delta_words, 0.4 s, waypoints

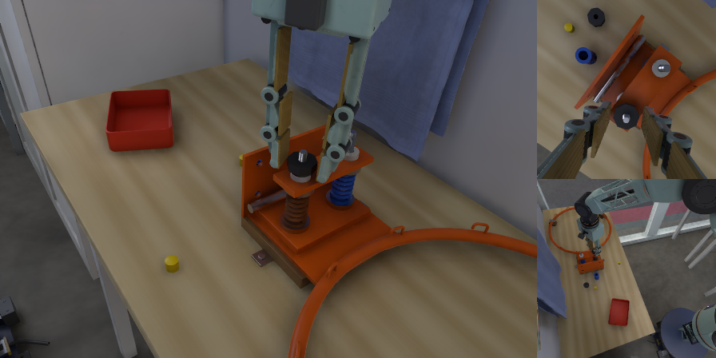R 59 305 442, 0 100 0, 91 0 -41, 48. Camera 465, 3 62 78, 100 -5 0

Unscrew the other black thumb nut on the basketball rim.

R right 0 cw 37
